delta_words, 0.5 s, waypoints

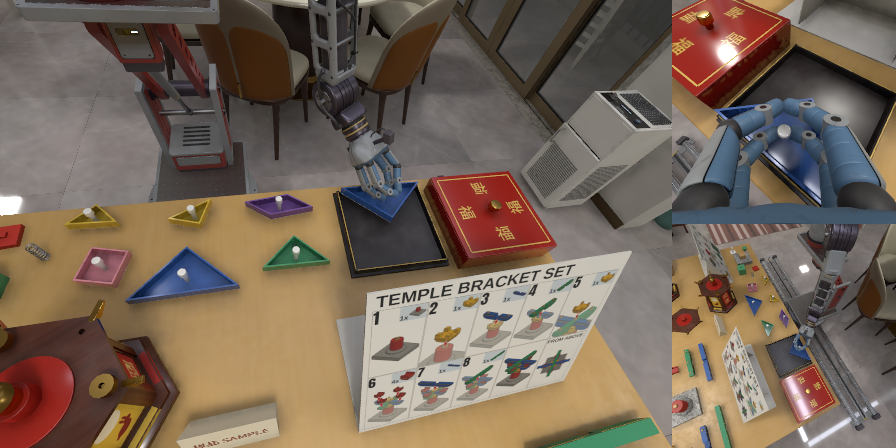R 193 555 466, 59 64 -50, -65 0 -76, 0, tips 18 -7 146, 18 6 146, -18 11 147, -18 -11 147. Base. Camera 623, 10 83 54, 99 -11 0

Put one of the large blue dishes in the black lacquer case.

R down 12t500503499i500497499m500491497r500509497
